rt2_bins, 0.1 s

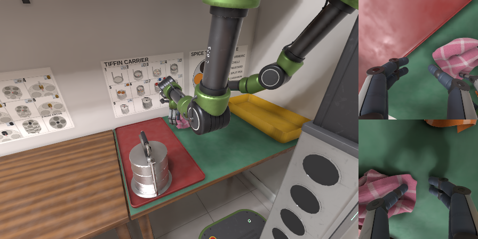R 592 -16 18, -1 -2 -100, -57 -82 2, 42, tips 0 -30 146, 12 29 146, -12 29 146. L 536 172 91, 0 0 -100, 71 -71 0, 40, tips 0 29 146, 12 -28 147, -12 -28 146. Base. Camera -228 466 570, 80 -33 -50, -40 -92 -4

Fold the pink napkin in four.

0 128 128 128 126 130 128 203 128 119 128 128 128 128 128 128 128 128 128 128 128 128 128 175 128 128 128 128 128 128 128 128 128 128 128 128
